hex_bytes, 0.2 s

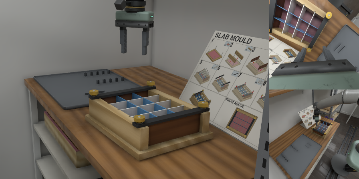R 1 183 1049, 0 100 0, -92 0 40, 60. Base. Camera 400, 0 29 96, 100 -2 0

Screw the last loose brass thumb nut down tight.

done
